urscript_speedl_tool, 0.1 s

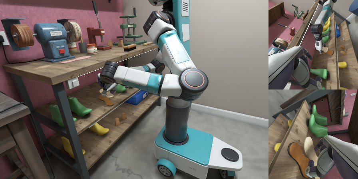R -227 469 991, -27 84 48, -87 0 -49, 16, tips 17 22 105, 17 74 105, 7 33 70, -8 28 64, -17 31 56. L -182 311 710, -42 88 23, 6 28 -96, 38, tips 15 -9 115, 15 -87 116, 6 -36 87, -9 -31 78, -18 -33 70. Camera 1021, -2 41 91, 100 6 0

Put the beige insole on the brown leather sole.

speedl(in_tool([-0.008, 0.002, 0.101, -0.01, -0.05, 0.01]), a=5) # right
rq_move(254) # right
set_thumb([0.000, 0.000, 0.000]) # right
set_index([0.000, 0.000, 0.000]) # right
set_middle([0.000, 0.000, 0.000]) # right
set_ring([0.000, 0.000, 0.000]) # right
set_little([0.000, 0.000, 0.000]) # right
speedl(in_tool([0.000, 0.000, 0.000, 0.00, 0.00, 0.00]), a=5) # left
rq_move(151) # left
set_thumb([0.000, 0.000, 0.000]) # left
set_index([0.000, 0.000, 0.000]) # left
set_middle([0.000, 0.000, 0.000]) # left
set_ring([0.000, 0.000, 0.000]) # left
set_little([0.000, 0.000, 0.000]) # left
